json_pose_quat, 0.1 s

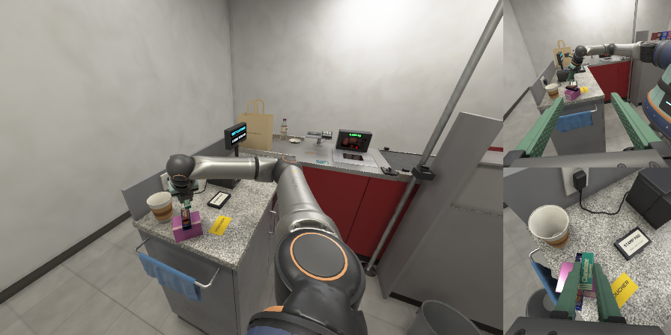R 486 -451 147, 43 -36 -83, -65 -76 -1, 21. L 427 90 311, -14 -98 -17, -99 14 -2, 80. Camera 75 -84 529, 34 -82 -45, -92 -38 0
{"right": {"position": [0.486, -0.451, 0.147], "rotation": [0.099, 0.896, -0.332, 0.276], "gripper": 0.021}, "left": {"position": [0.427, 0.090, 0.311], "rotation": [0.483, 0.496, -0.581, 0.428], "gripper": 0.080}}

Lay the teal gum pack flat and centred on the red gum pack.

{"right": {"position": [0.485, -0.435, 0.139], "rotation": [0.107, 0.886, -0.359, 0.273], "gripper": 0.019}, "left": {"position": [0.427, 0.090, 0.312]}}
